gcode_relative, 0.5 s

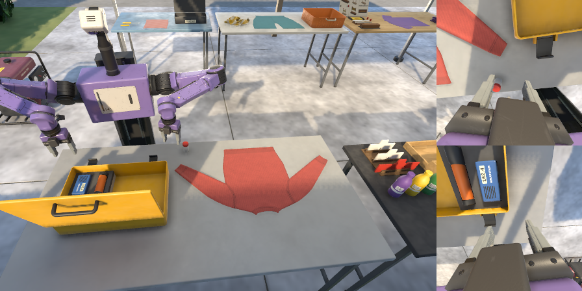R 370 -241 191, 0 0 -100, 0 -100 0, 70. L 354 240 162, 0 1 -100, -42 -91 0, 62. Base. Camera 1265 243 999, -69 18 -70, 23 97 3

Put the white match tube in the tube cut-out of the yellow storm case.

T1 G91 G1 X0.6 Y0.8 Z0.5
T2 G91 G1 X-0.5 Y1.4 Z-0.3
M100 (base) 0.0 0.0 12.1
